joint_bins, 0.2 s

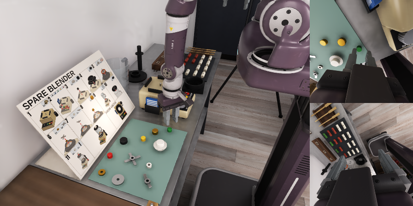R joints 63 9 14 117 0 39 42, 208 -475 370, 0 -1 -100, -97 25 0, 94. L joints -13 37 66 74 1 3 -30, 343 123 57, -1 0 -100, -67 -74 0, 28. Torso joints 830. Base. Camera 156 784 632, 29 -76 -58, -93 -35 -1

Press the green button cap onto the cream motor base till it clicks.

128 127 127 128 128 130 128 255 132 129 129 126 132 129 113 76 126 128 128 128
